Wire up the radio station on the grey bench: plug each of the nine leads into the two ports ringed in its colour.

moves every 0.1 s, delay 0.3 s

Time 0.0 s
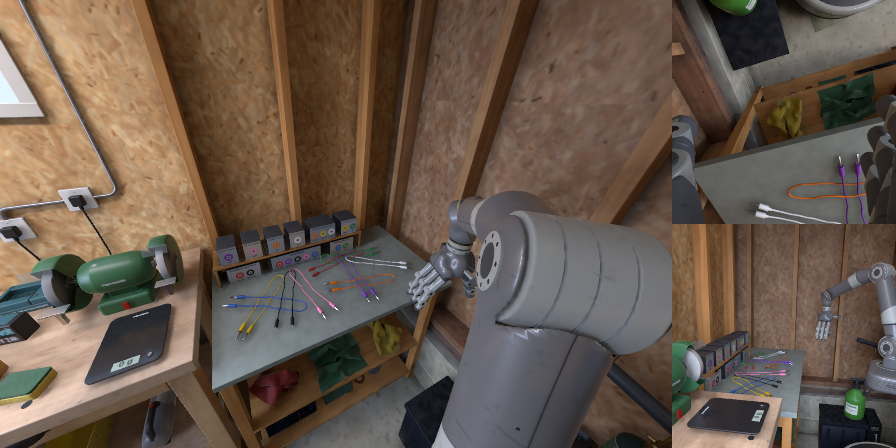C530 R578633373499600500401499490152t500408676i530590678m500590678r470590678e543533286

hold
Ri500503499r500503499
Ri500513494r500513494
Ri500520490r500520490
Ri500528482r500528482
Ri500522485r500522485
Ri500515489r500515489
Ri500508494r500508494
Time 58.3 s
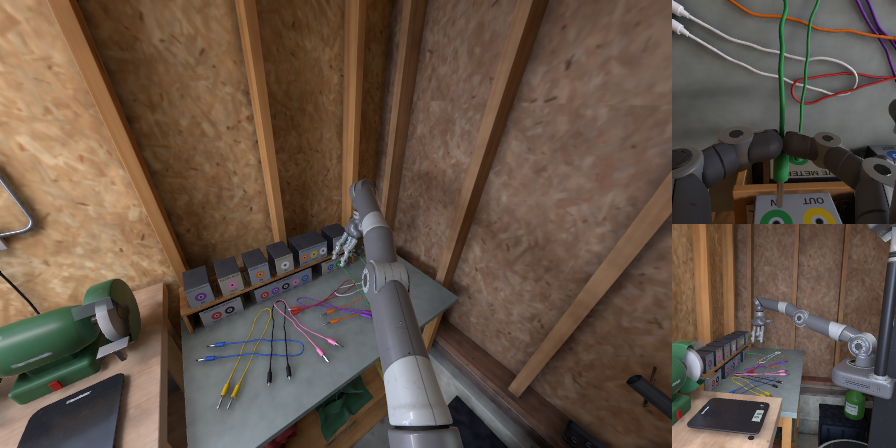C530 R518647442496599490415491448000t500486658i530599674m500508660r470600674e526600353

R497502501
Ri500499500r500499500
hold
R500501500i500501500
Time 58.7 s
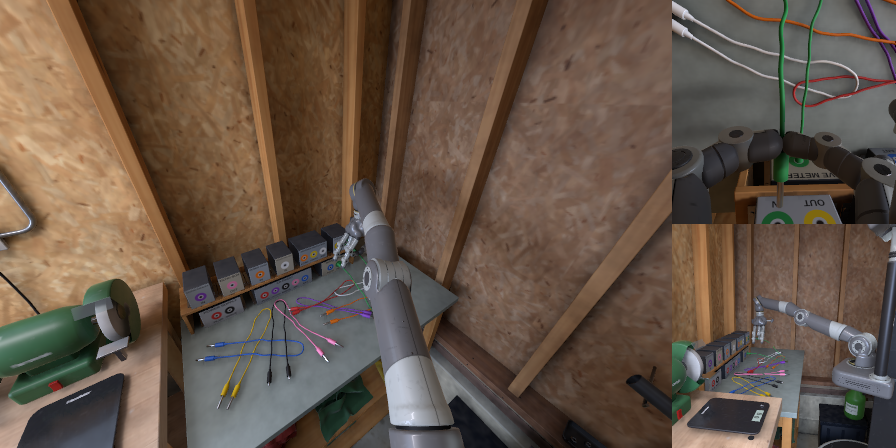C530 R519647442497599489416492447000t500486658i530599674m500508660r470600674e526600353

Rr500501499
hold
hold
hold
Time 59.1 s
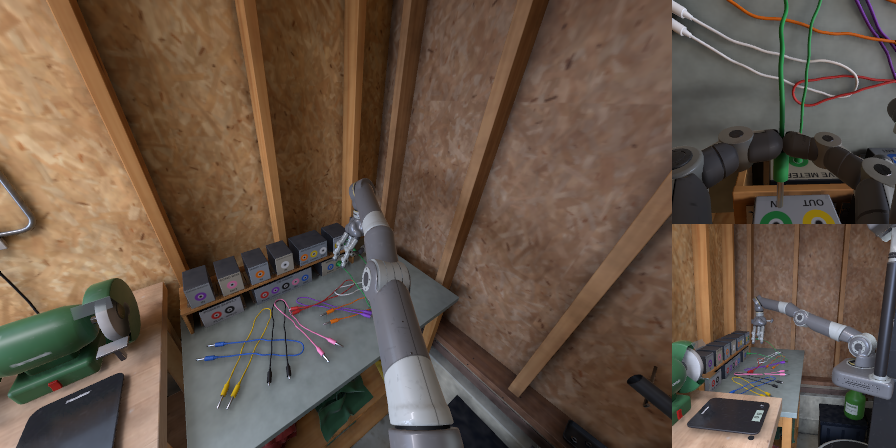C530 R519647442497599489416492447000t500486658i530598674m500508660r470599674e526600353

Re502493499
R500501500e504484498
Re505479497
Re505478497
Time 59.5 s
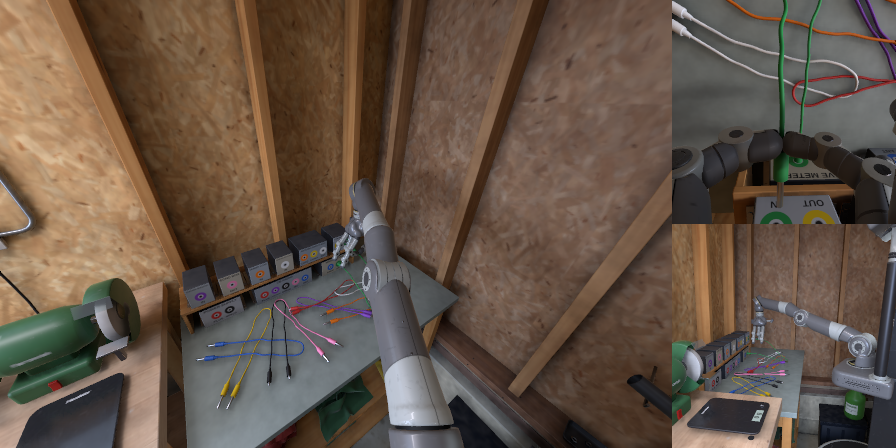C530 R519647442497599489416492447000t500486658i530600674m500508660r470599673e526600353

Re505477498
Re506477498
Re506478499
Ri500500499e505479499
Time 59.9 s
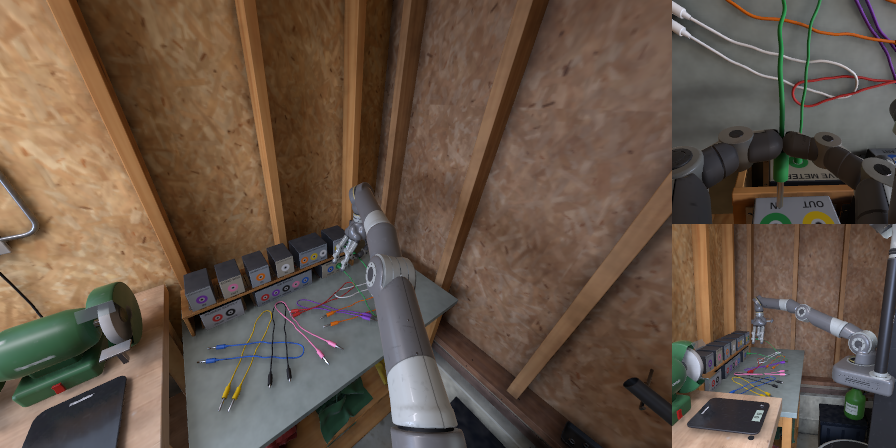C530 R519651442497599489416492447000t500486658i530600674m500508660r470600673e528595352

Re504480500
Re504481500
Re504482500
Re503483501
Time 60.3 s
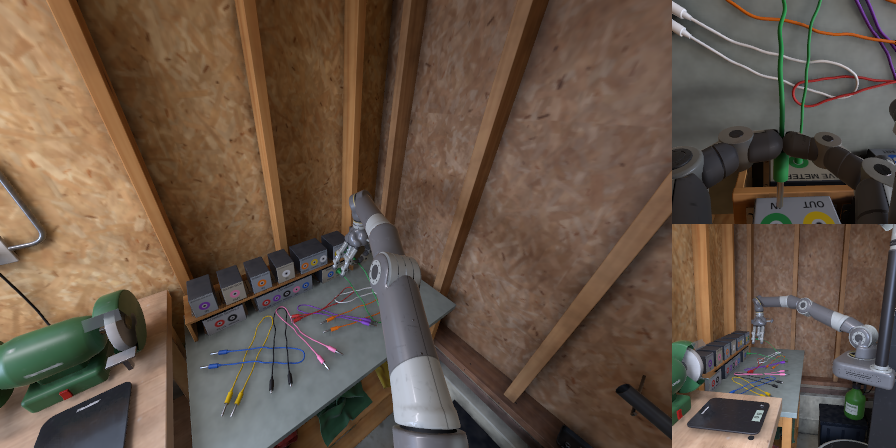C530 R519659442497599489416492447000t500486658i530600674m500508660r470600673e530594351

R500500500500500501500e503484501
Re503484501
R500500500e503486501
R500499500e502490501
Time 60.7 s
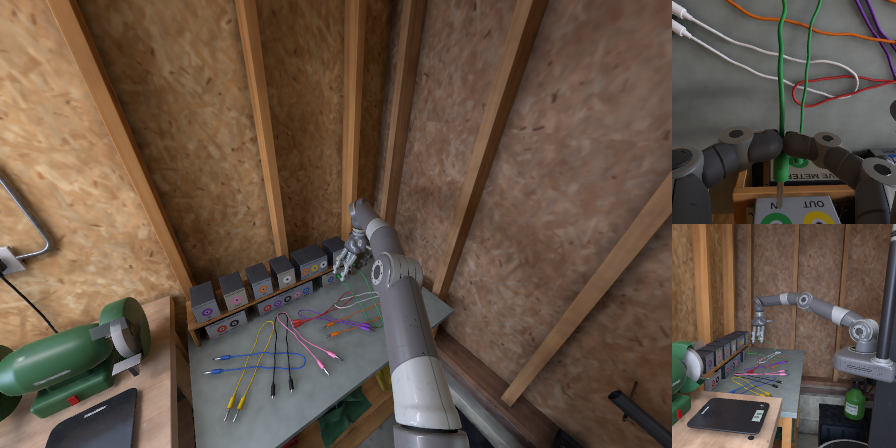C530 R519668442497599489416492447000t500486658i530600673m500508660r470600673e532595351

R500499500e501493500
Re500496500
hold
hold
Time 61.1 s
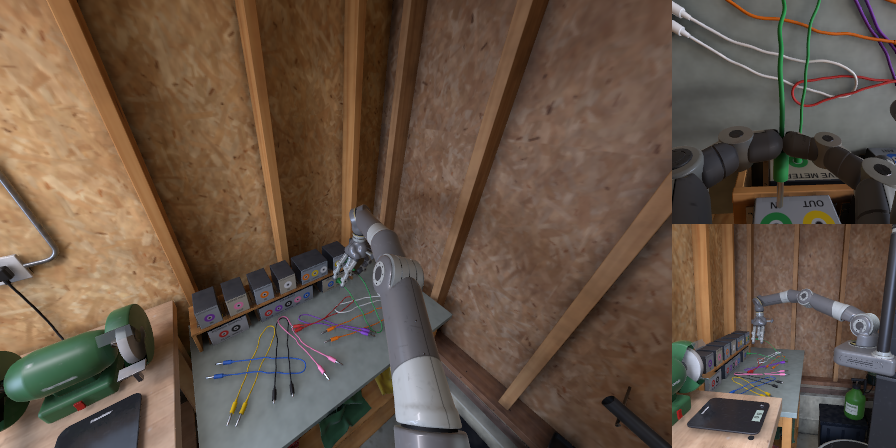C530 R519674442497599489416491447000t500486658i530600673m500508660r470600673e533596352

hold
R500499498 B502500500
R501499494 B505500500
R501500491 B509500500
R501500490 B511500500
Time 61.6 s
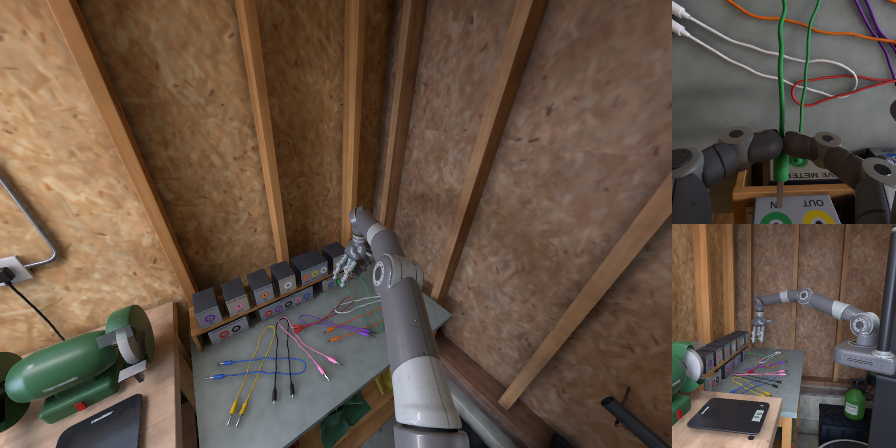C530 R519675442497599489416491447000t500486658i530600673m500508660r470600673e533596352

R501500490 B511500500
R501499491 B509500500
R501499493 B506500500
hold
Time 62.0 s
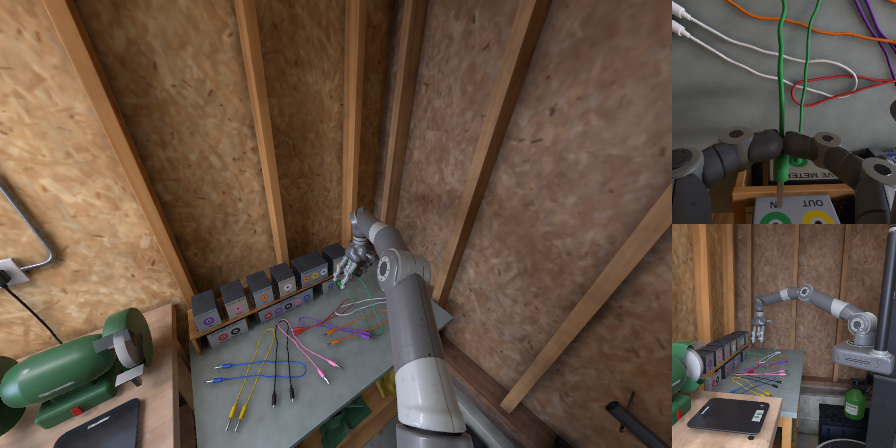C530 R519675439497599489416491447000t500486658i530600673m500508660r470600673e535589350

hold
hold
R497500505
R494500511499500499500
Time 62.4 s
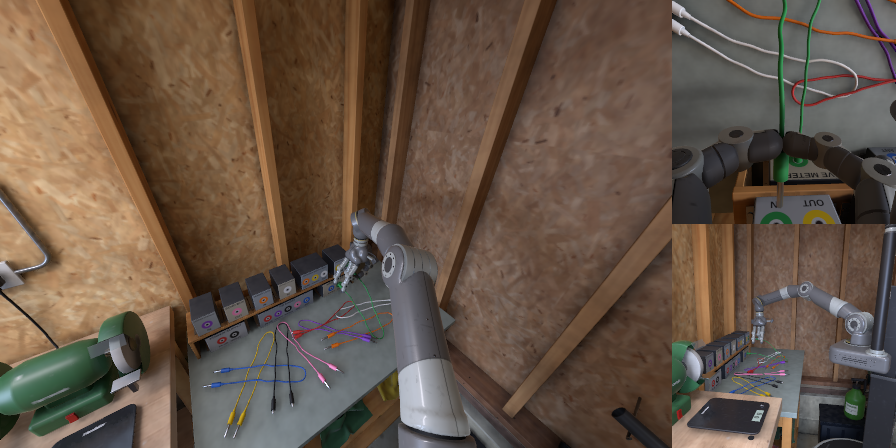C530 R519675436497599489416491447000t500486658i530600673m500508660r470600673e537585348

R493500514
R493500512
R495501508i500500501
R497502506
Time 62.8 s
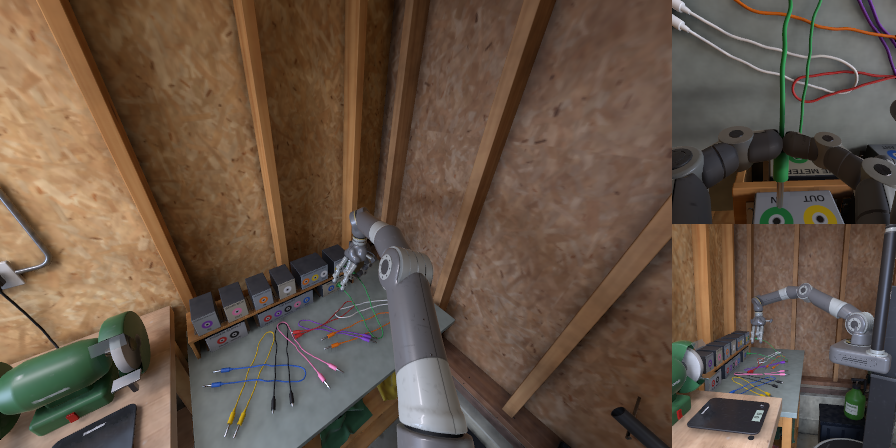C530 R518675438497599489416491447000t500486658i530600673m500508660r470600673e534590350

R498502505
R497501504501500501500i500499500
R498499503503500502500
R500497501504500502500
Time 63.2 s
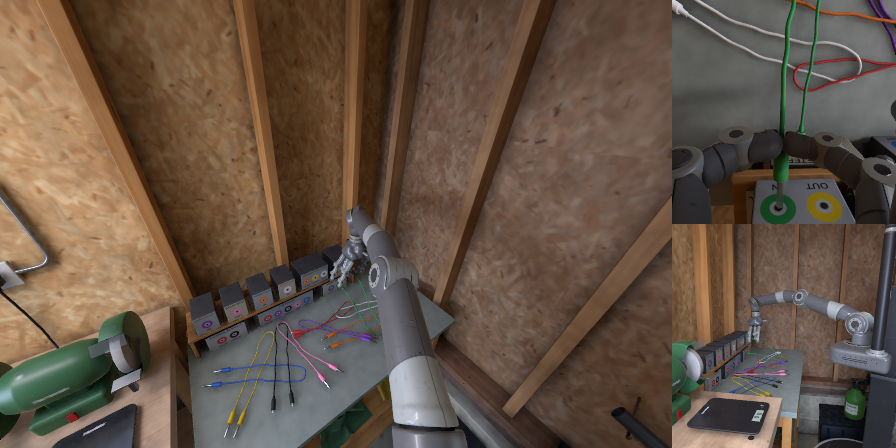C530 R516675442497599488416491447000t500486658i530601674m500508660r470600673e530598353

R501496500504499502500
R500496501504499503500i500499501r500499501
R499496501504499503500r500500501
R500495500504499503500i500500501
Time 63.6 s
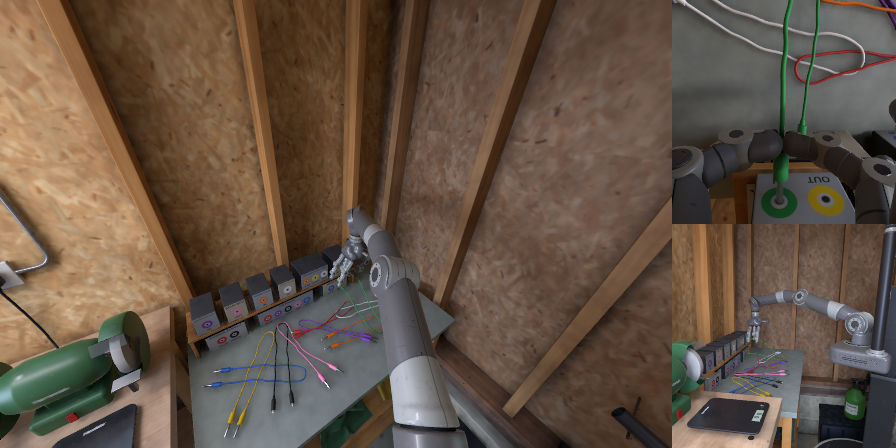C530 R515675444495600492416492447000t500486658i530600674m500508660r470600673e531596352

R500496500504499503500i500501500
R500496501504500503500i500500499
Ri500501499
Ri500501499
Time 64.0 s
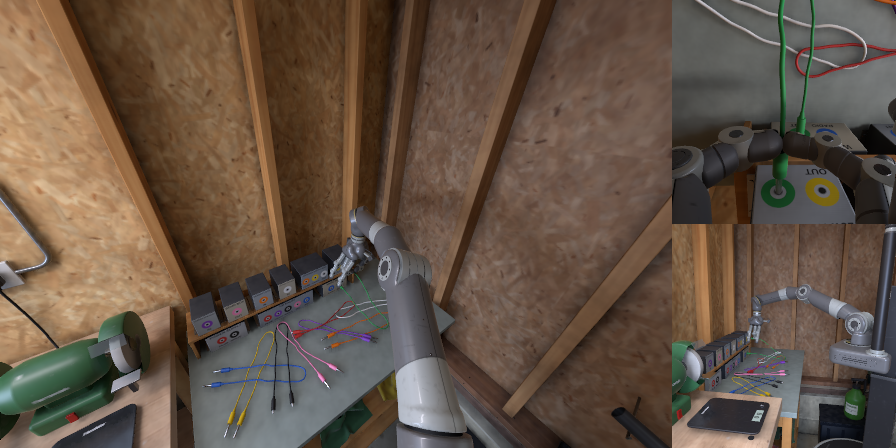C530 R515674444492600497417491445000t500486658i530599674m500508660r470600674e536589349

Ri500501500r500500499
hold
R500499500501499501500
R499500502503498502500
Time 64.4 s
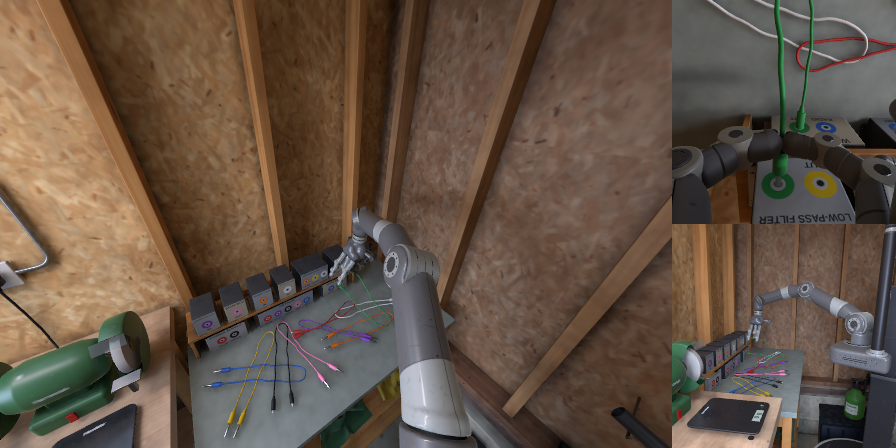C530 R515673444489599501417491445000t500486658i530600674m500508660r470600674e538586348

R498500504505497503500
R495500506505497503500t500504498
R494499508504498503500i500499500m500494497r500498501
R494499508503499502500t500505497i500498501m500492496r500497502
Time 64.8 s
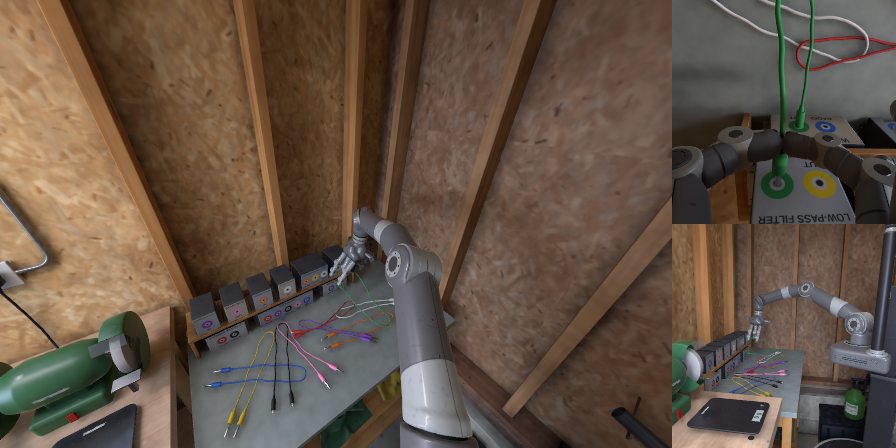C530 R515673445488599502418491443000t500486658i530600674m500508660r470599674e539585347

R494499509t500506496i500497501m500491495r500496502
R492499510t500507496i500496501m500490494r500497502
R492498511i500497501m500489494
Ri500498501
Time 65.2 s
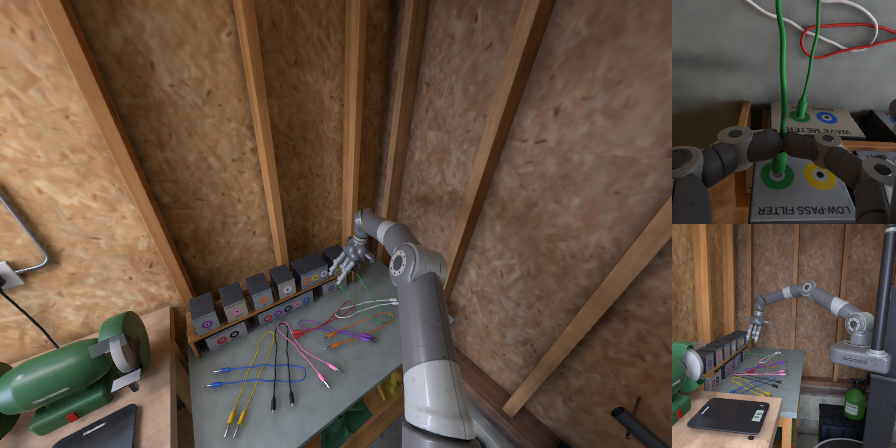C530 R513673447484598507420491440000t500486658i530600674m500509660r470599674e541584347

Rt500507496r500499501
R497499504
R498499501
R499500500500499500500
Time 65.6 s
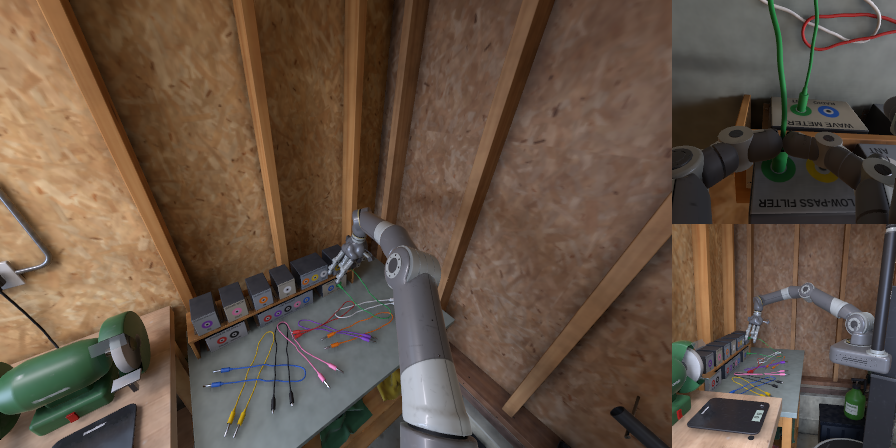C530 R511673450484598508420491441000t500486658i530596676m500509660r470596676e539588349

R500500499
hold
hold
Rr500500499
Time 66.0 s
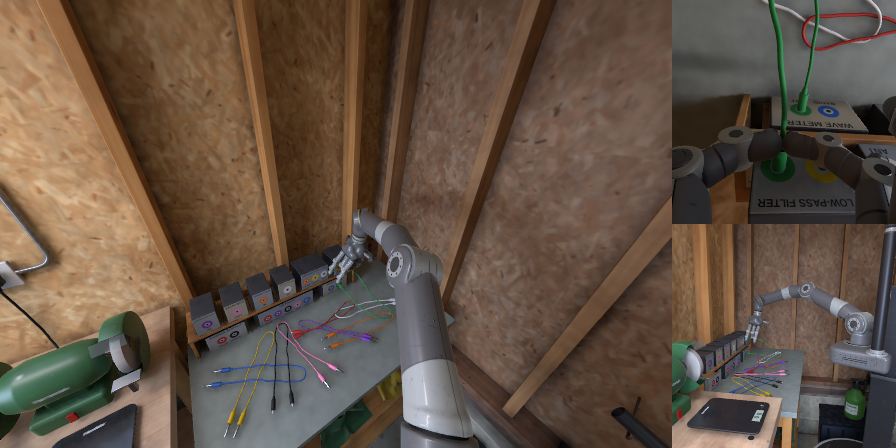C530 R512673449484598508420491440000t500486659i530595676m500509660r470595677e540586348

Rt500504497i500507496m500494496r500508496
Rt500498498i500519489m500503498r500520488
Rt500494499i500522486m500509499r500522486
Rt500493499i500517489m500510500r500520486
Ri500513491r500513490
Ri500508494
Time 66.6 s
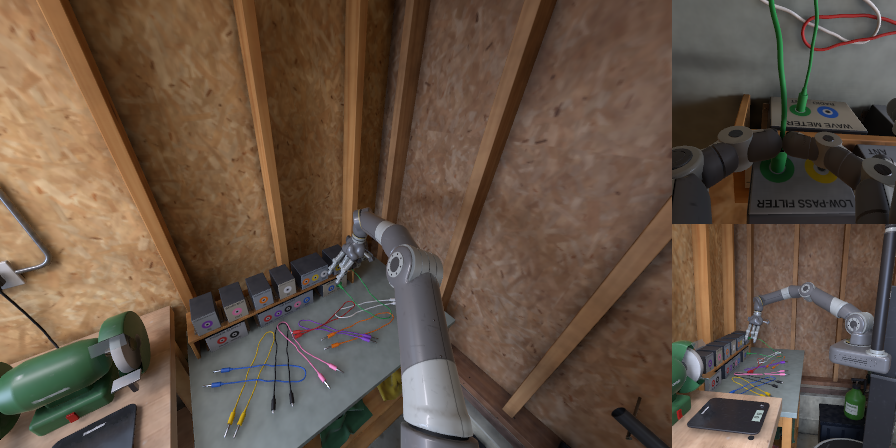C530 R512673449484598508420491440000t500486658i530601673m500509660r470602673e540586348

Rt500499500i500506495r500505496
R501499498
R504492493i500505496
R505486486
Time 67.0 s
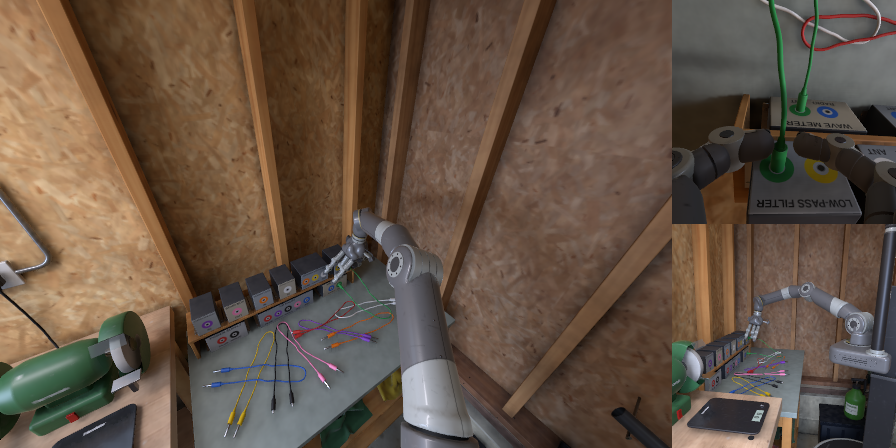C530 R512673449484598508421491440016t500479657i530623659m500518660r470622659e540586348

R495486478i500504496
R480492471i500501499
R470500469
R466507469
